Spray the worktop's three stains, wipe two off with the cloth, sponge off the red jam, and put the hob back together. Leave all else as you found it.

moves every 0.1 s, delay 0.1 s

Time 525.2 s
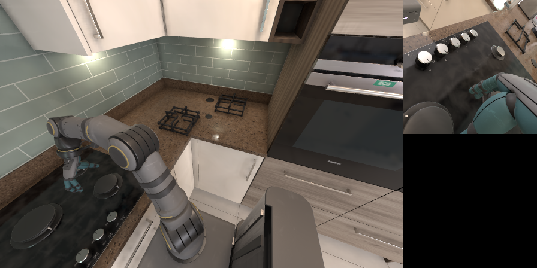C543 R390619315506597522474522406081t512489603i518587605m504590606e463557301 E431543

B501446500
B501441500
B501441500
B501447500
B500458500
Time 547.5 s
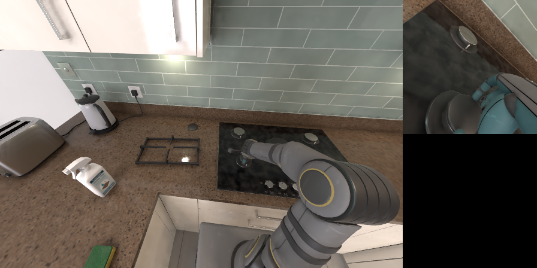C543 R559645358500600500549500587032t512509592i513570593m505538552e556551272 E506543

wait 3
Rt501506500i501494499
Rt499500500i500499500
Rt500499501i500501501
Rt500498502i500502503
Rt501497503i500503504
Rt500498503i500503504
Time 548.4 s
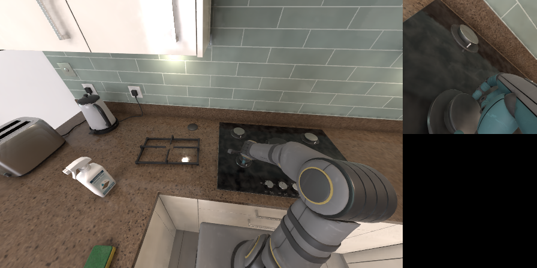C543 R559646358500600500549500587036t512507593i513572595m505538552e556551273 E506543

Rt500494507i500503507m500499504
Rt500495506i500505506m500498506
Ri500503503m500499507
Ri500501500m500500505
R500496500m500500504
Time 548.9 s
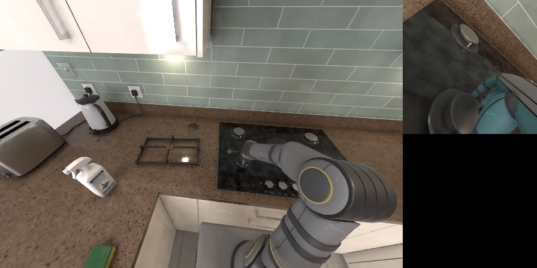C543 R559646358500600500549500587044t512501601i513578602m505536560e556551273 E506543

R500489500
R501479500
R501469501
R501464501
R500464501
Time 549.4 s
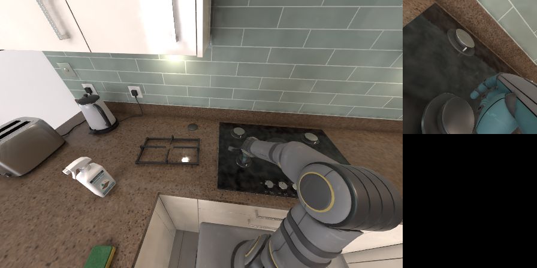C543 R559640358500600500549500587044t512501601i513578602m505536562e554550270 E506543

R500471500
R500482500500499501500
hold
hold
hold
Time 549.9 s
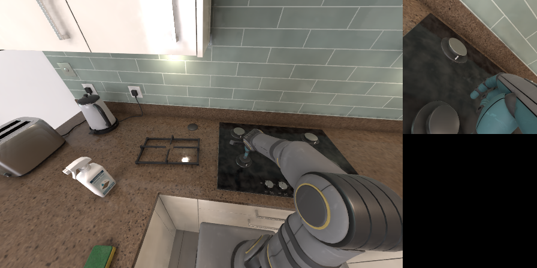C543 R559632358500600500549500587044t512501601i513578602m505536562e549548265 E506543

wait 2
Rt504502500i500502500m500500501
Rt526516501i502514498m500501513
Rt544535493i505523494m498526539
Rt544554478i507534484m498570536
Rt521563466i508528483m499585511
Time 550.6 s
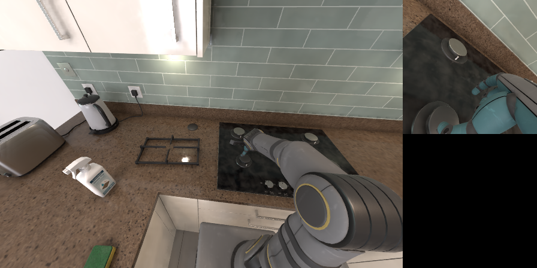C543 R559631358500600500548500587039t538514602i515591600m505538580e549548265 E506543

Rt493556466m501564488
Rt482536478i503507493
Rt489514491i501500500m500507494
Rt493504499i499486509m500493504
Rt500498503i498465512m500473510
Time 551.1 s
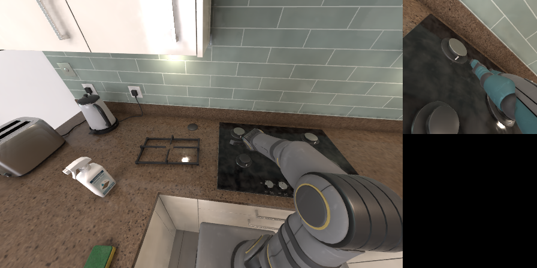C543 R559631358500600500548500587023t551586562i522618584m504624591e549548265 E506543

Rt502496504i497457505m500457506
Rt503496504i498465496m500459497
Rt503497502i499483495m500476494
Rt502498501i500493496m500490496
Rm500496498
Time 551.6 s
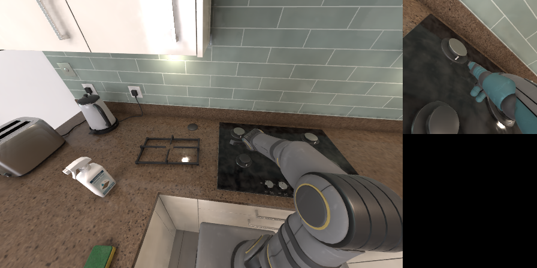C543 R559631358500600500548500587000t553582566i519570590m504575595e549548265 E506543

hold
R493500504501499499500i500495496m500493495
R479502510502497498500t499500500i500494496m500493495
R462503517504495497500t498501500i500494496m500493496
R448504522506493497500t500499500i500498501m500499501
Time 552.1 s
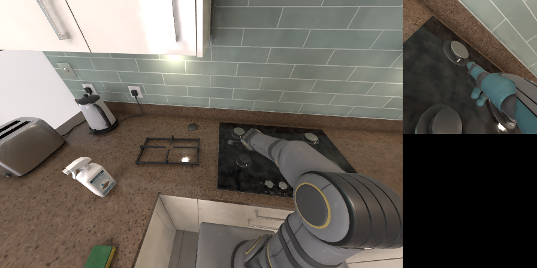C543 R554632360501600502547498589000t553581567i519562584m504564589e550548266 E506543

R438505525507492497500t501499500
R433505525508492497500e507511532
R431505524508492497500
R430505523509492497500
R429505521509491497500
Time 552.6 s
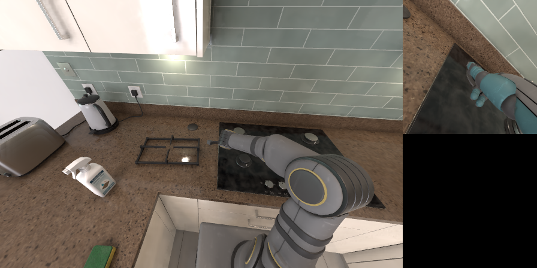C543 R533633369505599510538489592000t554580567i519562586m504565591e552551275 E506543

R428505519509491497500
R427505516509491498500
R427505514508492498500e480522537
R427505512508492498500e476524535
R427505510508492498500e472526532
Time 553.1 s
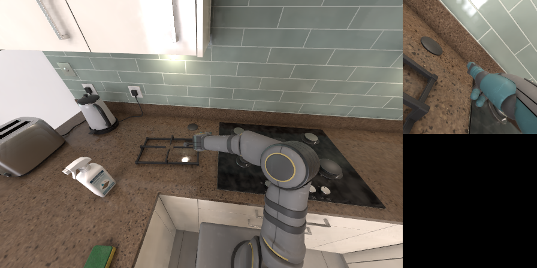C543 R505635376507597522527477594000t554580567i519562586m504565591e547558290 E506543

R427505508508492498500e467527528
R427505506509492499500e464527524
R427505504509492499500e461528520
R427505502509492499500e459529516
R427505499508492499500
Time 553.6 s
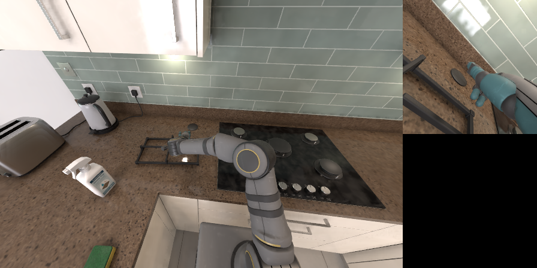C543 R477637379506594533517467593000t554580567i519562586m504565591e535568301 E506543

R427505497508492499500
R427505495508492499500
R427504493508491500500
R433504492508492500500
R441503492507493500500
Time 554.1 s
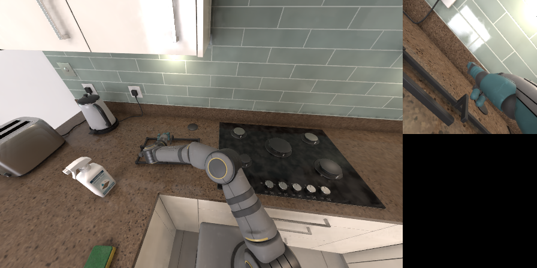C543 R446639378503590543506457590000t554580567i519562586m504565591e514583303 E506543

R456503493506495500500
hold
R488500498
R497499500
hold
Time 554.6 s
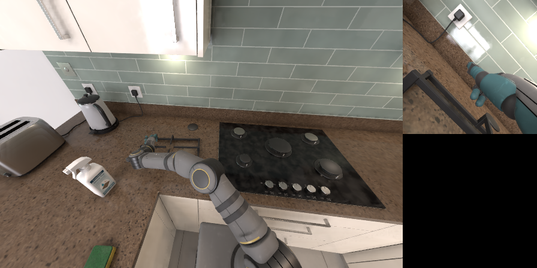C543 R435640376502588548502452588000t554580567i519562586m504565591e506589301 E506543

hold
hold
R501510499
R502520499
R502529498e498515505
R502530499
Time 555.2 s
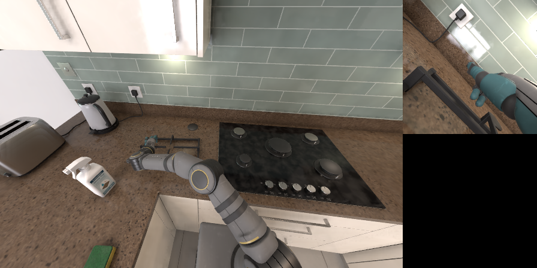C543 R435643376501588548502452588000t554580567i519562586m504565591e506590301 E506543

R502527499
R501523500
R501516499
hold
hold
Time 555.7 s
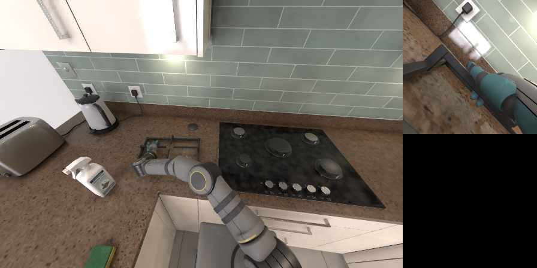C543 R435653376501588548502452588000t554580566i519562586m504565591e505595302 E506543

Rt499500501
Rt499500501
hold
Rt500499501i500495496m500494496
Rt501499501i499487487m501485486
Ri499484481m501482479
Ri500498498m500498498
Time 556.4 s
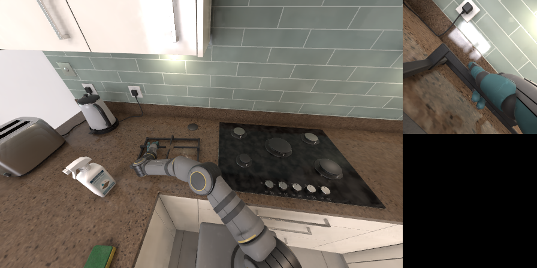C543 R435653375501588548502452588000t553581566i519553577m504554582e504596302 E506543

Ri500498498m500498497
Ri500498497m500498496
Ri500496495m500496495
Ri500496494m500496494
Ri499497494m500497494
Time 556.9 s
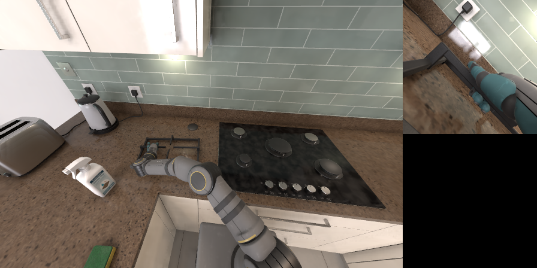C543 R435653376501588548502452588000t554581565i519547571m504547572e504596302 E506543

Ri500497495
R501499499500500498500i500498495m500498495
R503496499500500492500i500498496m500499496
R504491499499500485500
R505485499499500480500m500499498
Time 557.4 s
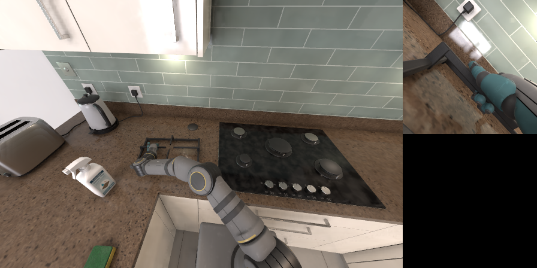C543 R435653376504588548500452588000t553582564i519545567m504544565e504596302 E506543

R505478499500500479500i500499498
R505467499501500483500
R504458499
R502451497500500493500i500500498m500501496
R501452497500500495500
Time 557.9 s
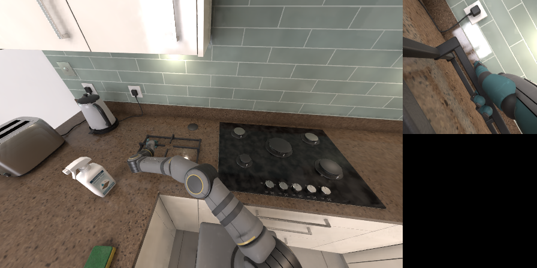C544 R437645376520586548491453588000t548587561i519543567m504540567e502595299 E506543

R501463498
R502477498
hold
Rm500502496
hold
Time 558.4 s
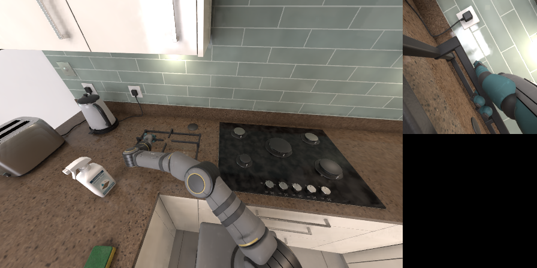C544 R437635375521585548491453588000t548587561i518543567m504540567e503590298 E506543

hold
B500499500
B500493500
B500481500
B500467500
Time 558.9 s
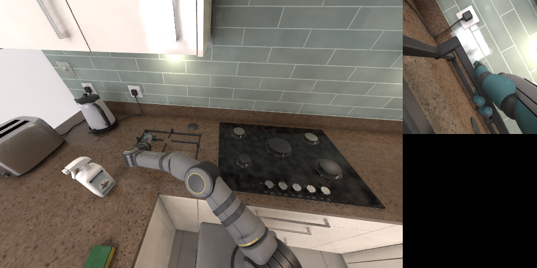C544 R437635375521585548490453588000t548587561i518543567m504540567e503590298 E506543

B500454500
B500444500
R502496498499500496500 B500438500
B500435500
R501496498499500495500 B500435500
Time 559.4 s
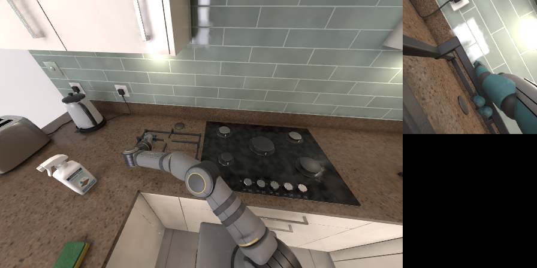C544 R437635376521585548491453588000t548587561i518543567m504540567e500590298 E506543

B500439500
B500446500
B500457500
B500469500
B500483500
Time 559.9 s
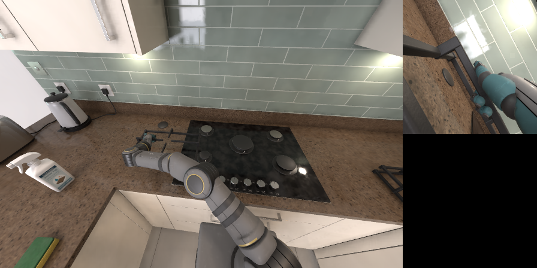C543 R436635375522585547490454588000t548587561i518543567m504540567e500591298 E506543

hold
hold
hold
hold
hold
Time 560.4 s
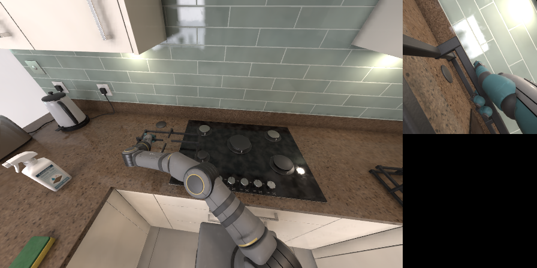C544 R437635375522585547490454588000t548587561i518543567m504540567e503591298 E506543

R508481498499497497500
R515466497499495497500
R526448497500491497500m500502495
R534438496500489497500
R540434496499487497500
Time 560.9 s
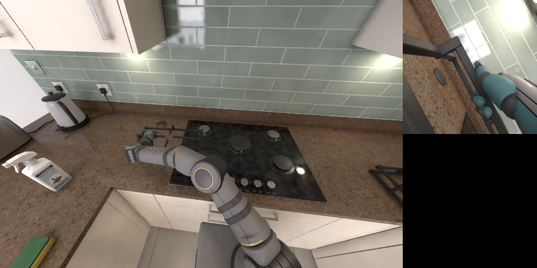C544 R441626375519585549485454587000t547587560i518543567m504539568e508584298 E506543

R543433495499486497500m500502495
R548435495499484497500e560448476
R552437495499482497500e560452467
R558442495499480496500
R561449494500479496500
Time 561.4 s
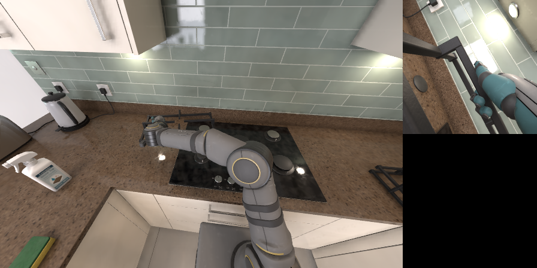C544 R457603375509586551468454583000t547587560i518542567m504539567e529562292 E506543

R560459493500479496500
R558469494500480497500
R555477495500481498500
R551483497500482498500
R549486498501483498500
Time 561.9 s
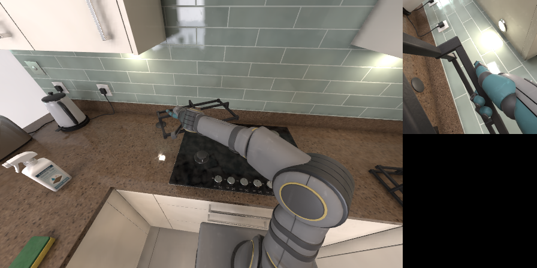C543 R481591373495587550444456570000t547587560i518542567m504539567e547549270 E506543

R549487499502483498500
R556486498502480499500
R565485496502477499500
R572486496502475500500
R576490496503474500500
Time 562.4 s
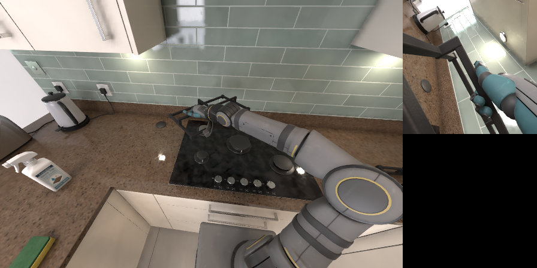C543 R498590372484587546429457556000t547587560i518542567m504539567e570556275 E506543

R576497497502474500500e570593520
R575506497502474499500e550588516
R573517497502474499500e534580512
R570527498502475499500e521566508
R565536497502476499500e513556505
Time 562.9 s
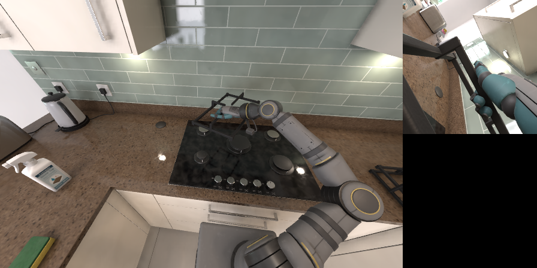C544 R525593371468587539415456530000t547587560i518542567m504539567e597589283 E506543

R560543498501478499500e507549504
R554550497501480499500e504543502
R549555498502482499500e501538504
R544558498502484500500e500534501
R539558498502485500500e497531503
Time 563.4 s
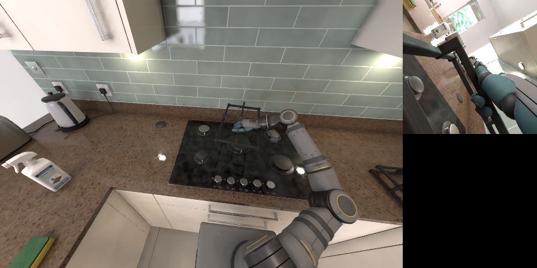C544 R547612371459587528410456507000t547587560i518542567m504539567e600608286 E506543

R533552498502488500500e496527504
R525543498502490500500e496519504
R516528498e498512500
R508513498503496499500e499506498
Re500502498
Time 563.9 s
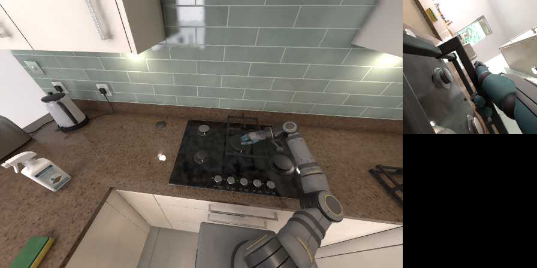C544 R557630370455587521411455495000t547587560i518542567m504539567e599617288 E506543

Re501501497
R501496499e501500497
Re501501497
Re502500496
Re502500496
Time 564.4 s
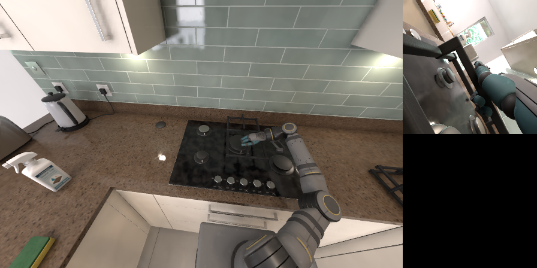C544 R558632370455587520411456494000t547587560i518542567m504539567e598618289 E506543

Re503500496
Re503500496
R500497500e501501497
R495506500501498498500e499500500
R490515501500496497500e496503503
R490523501e496507504
R493527500501497498500e498509500
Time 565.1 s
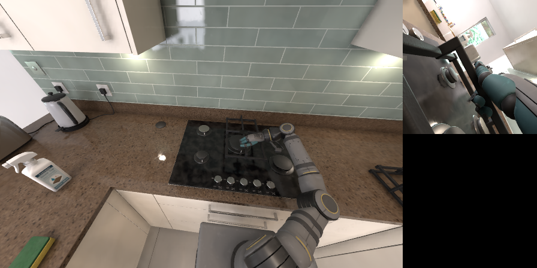C544 R556635370456588518410457493000t547587560i518542567m504539567e598619289 E506543

R497526500502499498500e499512499
R500524499i500500498e501511495
R501520499e501511495
R501517498501500499500e500510496
R501512497496500500500e498505501
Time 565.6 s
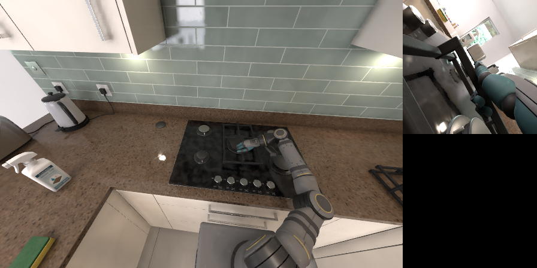C544 R555646370457589516410458492000t547587561i518542568m504539567e596623290 E506543

R501508496489500500500e495499506
R501505494484500500500e494494510
R501503494483500500500e493493511
R500501495487500500500e495494507
Re497496505
